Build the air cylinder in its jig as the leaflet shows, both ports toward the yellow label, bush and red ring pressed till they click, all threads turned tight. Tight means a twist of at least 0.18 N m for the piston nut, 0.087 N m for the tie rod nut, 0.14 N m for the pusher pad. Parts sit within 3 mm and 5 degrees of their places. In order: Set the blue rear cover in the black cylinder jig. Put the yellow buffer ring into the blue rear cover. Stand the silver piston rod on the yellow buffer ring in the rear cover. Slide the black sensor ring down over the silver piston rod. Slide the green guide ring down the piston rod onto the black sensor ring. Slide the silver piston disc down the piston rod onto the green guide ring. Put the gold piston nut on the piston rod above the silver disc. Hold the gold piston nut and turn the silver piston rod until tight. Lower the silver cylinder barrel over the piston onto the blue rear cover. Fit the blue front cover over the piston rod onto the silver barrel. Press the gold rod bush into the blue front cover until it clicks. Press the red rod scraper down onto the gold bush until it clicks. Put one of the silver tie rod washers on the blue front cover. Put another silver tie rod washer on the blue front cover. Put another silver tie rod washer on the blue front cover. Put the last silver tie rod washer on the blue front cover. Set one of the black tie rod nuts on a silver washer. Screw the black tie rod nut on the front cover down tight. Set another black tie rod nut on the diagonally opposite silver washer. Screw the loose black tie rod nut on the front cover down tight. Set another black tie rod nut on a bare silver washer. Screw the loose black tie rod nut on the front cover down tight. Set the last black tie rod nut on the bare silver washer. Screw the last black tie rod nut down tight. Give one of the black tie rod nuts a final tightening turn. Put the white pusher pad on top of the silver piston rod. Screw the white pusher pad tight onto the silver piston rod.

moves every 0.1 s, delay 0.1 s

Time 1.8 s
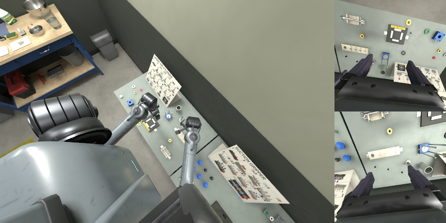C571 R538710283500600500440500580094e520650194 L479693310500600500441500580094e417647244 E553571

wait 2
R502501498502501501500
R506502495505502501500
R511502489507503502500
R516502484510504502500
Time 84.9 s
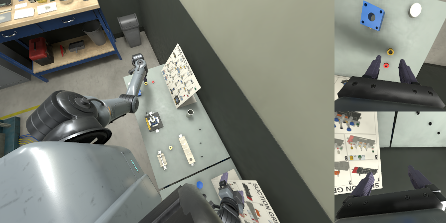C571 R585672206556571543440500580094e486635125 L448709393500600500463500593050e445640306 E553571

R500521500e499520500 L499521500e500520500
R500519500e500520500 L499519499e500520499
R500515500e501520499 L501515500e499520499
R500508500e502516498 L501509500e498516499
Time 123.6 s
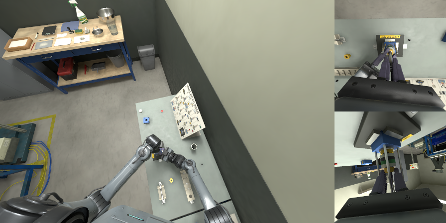C564 R478732282422542546450500414024e551652198 L480715281499600500485500599011e422651212 E515564

L500500501500448499500
L501501501500448499500
L501501501501448500500e505501508
L501500501501448500500
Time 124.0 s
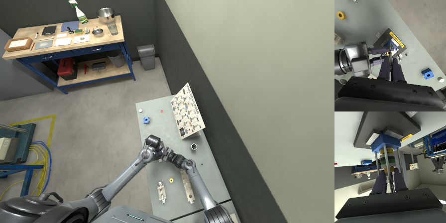C564 R478732282422543546450500414024e551652198 L480715281500600500418500558011e423651213 E515564

L500500501501447500500
L500501501500448500500
L500501501500448500500
L501500501501448500500
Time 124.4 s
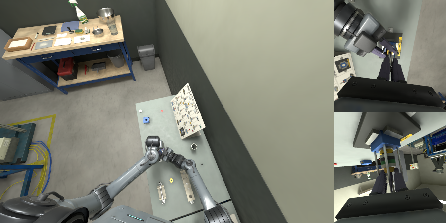C564 R478732282422543545450500414024e551652198 L479716281500600499402499481011e425652216 E515564

L500501501501451500500
L500501501500470500500
L500501501500490500500
hold
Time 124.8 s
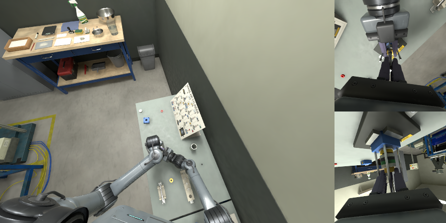C564 R478732282422543545450500413024e551652198 L480716281500600499428500431011e429652219 E515564

R500499500
L500500500500501500510
L500500501500501500508
hold
hold
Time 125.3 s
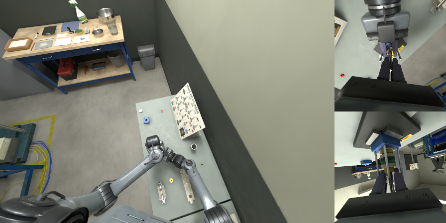C564 R478732282422543545450500414024e551652198 L480715281500600499428500431011e429652219 E515564

hold
hold
L500500499500504500500
L500500500500522500500
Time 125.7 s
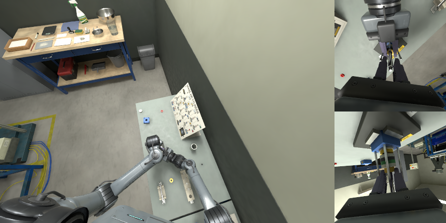C564 R478732282422542545450500413024e551652198 L480716281500600499428500431021e429652219 E515564

L500500500500542500500
L500500500501551500500
L500500500501552500500
L500500500500552500500
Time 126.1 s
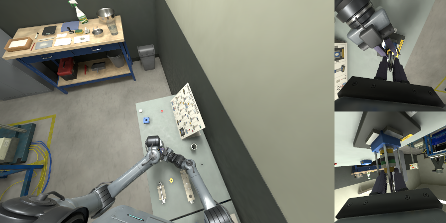C564 R478732282422542545450500413024e551652198 L480716281500600500403500477019e426652217 E515564

L500500500500552500500
L500500500500552500500
L500500500500553500500
L500500501500552500500
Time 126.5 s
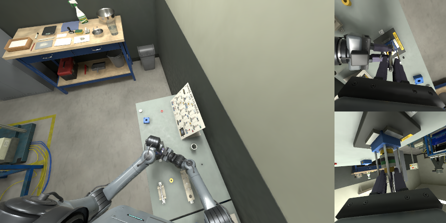C564 R478732282422542545450500413024e551652198 L480716281499600500416499555019e423651214 E515564

L500500500499552500500
L500499500499552499500
L500499500500552499500
L500500500500552500500
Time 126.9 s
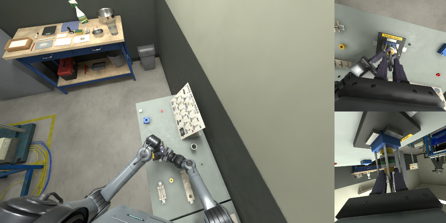C564 R478732282422542545450500413024e551652198 L480716281500600500481500598019e422651212 E515564

L500501500500552500500
L500500500500552500500
L500500500500553500500
L500500501500553500500
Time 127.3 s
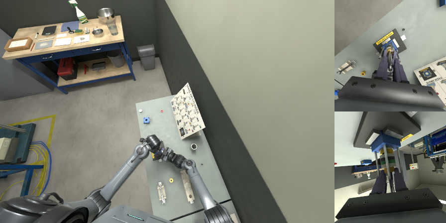C564 R478732282422542545450500413024e551652198 L480716281500600500558500582019e423651211 E515564

L501500500500552500500
L501500500500552500500
L500500501499552500500e506501502
L500500500499552500500
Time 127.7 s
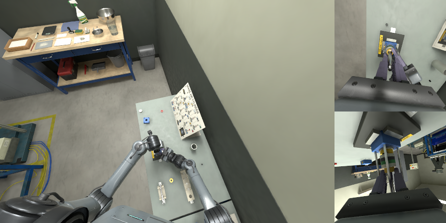C564 R478732282422542545450500413024e551652198 L480716281500600501599500514019e424651214 E515564

L500500499500552500500
L500500500500552499500
L499500501500552500500
L500500500500552500500
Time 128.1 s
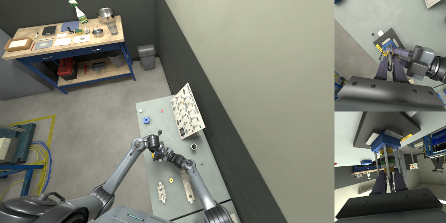C564 R478732282422542545450500413024e551652198 L480716281500600500579500439019e427652216 E515564

L500500500499549500500
L500500500499530500500
hold
hold
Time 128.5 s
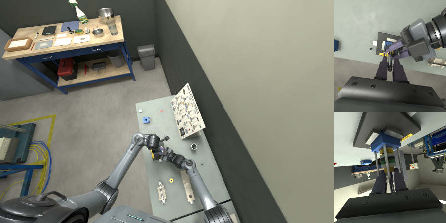C564 R478732282422542546450500413024e551652198 L480716281500600500524500403019e429652220 E515564

L501500500500500500481
hold
hold
hold
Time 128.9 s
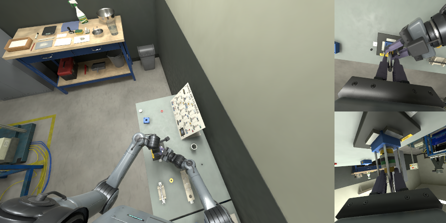C564 R478732282422542545450500413024e551652198 L480716281500600500523500403019e429652221 E515564

hold
hold
L500500500500496500500
L500500500500477500500
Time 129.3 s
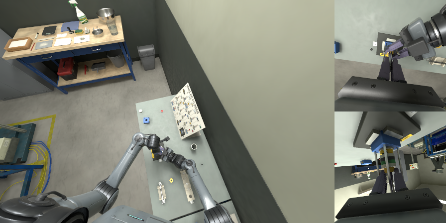C564 R478732282422542545450500413024e551652198 L480716281500600500524500403011e429652221 E515564

L500500500500458500500
L499500500500449500500
L500500500500447500500
L500500500500448500500
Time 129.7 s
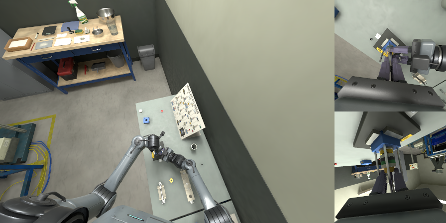C564 R478732282422542545450500413024e551652198 L480716281500600500577500436011e427652217 E515564

L500500500499448500500
L500500500500447499500
L500500500500447499500
L500500499500448500500
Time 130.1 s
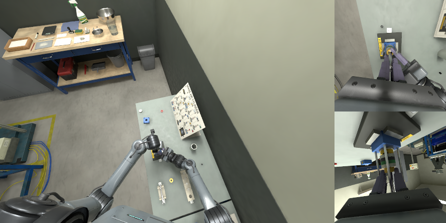C564 R478732282422543545450500413024e551652198 L480715281500600501599500511011e425651214 E515564

L501500499500448500500
L501500500500448499500
L500500500500448499500
L501501500500448499500
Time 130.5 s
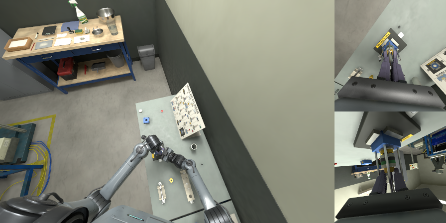C564 R478732282422542545450500413024e551652198 L480715281500600501561500579011e423651212 E515564

L501501500500448499500
L501500500500447499500
L500500500500448499500
L501501500500448499500
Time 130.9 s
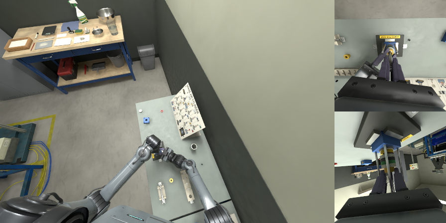C564 R478732282422542545450500413024e551652198 L479715281499600500485500599011e422651212 E515564

L501501501500447499500
L501500501500447500500
L500500501500447500500
L500501500500447500500e506501509
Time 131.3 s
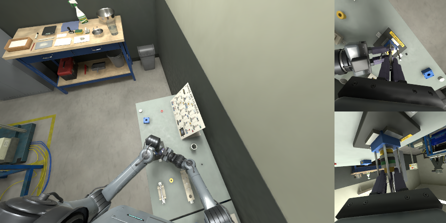C564 R478732281421542545450500413024e551652198 L480715281500600500419500558011e423651213 E515564

L500501500500447500500
L501501499500447500500
L500501500499448500500
L500500500499454500500
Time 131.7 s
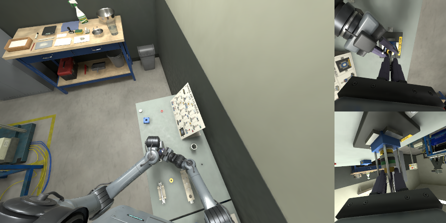C564 R478732281421542545451500413024e551652198 L480716281500600500402500482011e425652216 E515564

L500500500500462500500
L501501500500473500500
L501501500500483500500
L500500500500490500500
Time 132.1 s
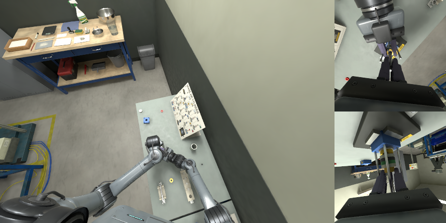C564 R478732282421542545450500413024e551652198 L480716281500600500423500436011e428652219 E515564

L499500500500495500500
L500501501500497500500
hold
hold
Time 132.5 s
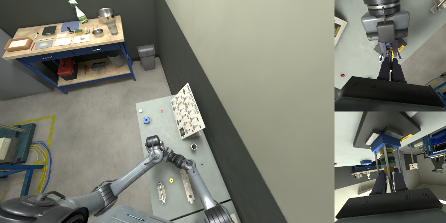C564 R478732282422542545450500413024e551652198 L480716281500600500428500431011e429652219 E515564

hold
R500499500500500500510 L500500500
R500499500500500500506
hold
hold
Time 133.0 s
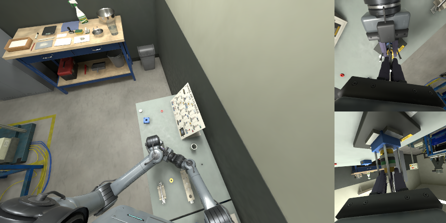C564 R478732282421542545450500413031e551652198 L480716281500600500428500430011e429652219 E515564

hold
hold
R501500500500500500495
hold
hold
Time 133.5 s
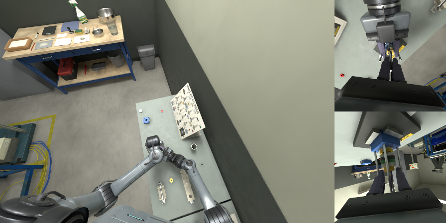C564 R478732282421542545450500413028e551652198 L480716281500600500428500431011e429652219 E515564

hold
R508500495 L500501500
R517500490 L500502500
R525501485
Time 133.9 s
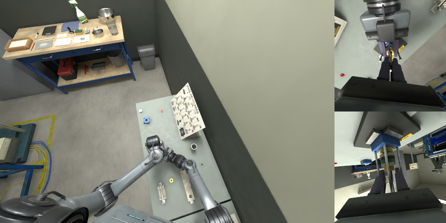C564 R479732281421542545450500413028e552652197 L479716281500600500428500431011e429652218 E515564

R527501484
R525500485
R520500489
R511500494
